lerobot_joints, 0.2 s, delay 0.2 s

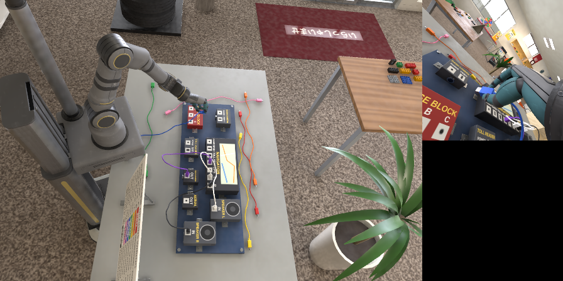R joints -5 14 9 135 76 -44 -43, 468 -23 152, 22 -25 -94, 79 -52 33, 5, tips 13 26 104, 13 50 105, 6 38 53. Torso joints 580. Base. Camera 89 -705 1184, 29 44 -85, 91 -40 11
{"j1.pos": -5.3, "j2.pos": 14.3, "j3.pos": 8.7, "j4.pos": 135.4, "j5.pos": 75.7, "j6.pos": -44.1, "j7.pos": -43.0, "grip.pos": 7, "thumb_x.pos": 13.5, "thumb_y.pos": 25.8, "thumb_z.pos": 104.1, "index_x.pos": 13.1, "index_y.pos": 50.0, "index_z.pos": 104.8, "middle_x.pos": 5.8, "middle_y.pos": 37.6, "middle_z.pos": 52.9, "t1.pos": 579.5, "forward.pos": 0.0, "left.pos": 0.0, "turn_left.pos": 0.0}

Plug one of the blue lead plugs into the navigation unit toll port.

{"j1.pos": 3.0, "j2.pos": 16.9, "j3.pos": -0.3, "j4.pos": 129.1, "j5.pos": 83.4, "j6.pos": -38.8, "j7.pos": -82.2, "grip.pos": 0, "thumb_x.pos": 16.8, "thumb_y.pos": 51.8, "thumb_z.pos": 93.0, "index_x.pos": 18.3, "index_y.pos": 26.2, "index_z.pos": 93.1, "middle_x.pos": 5.8, "middle_y.pos": 37.6, "middle_z.pos": 52.9, "t1.pos": 579.5, "forward.pos": 0.0, "left.pos": -0.2, "turn_left.pos": 0.0}
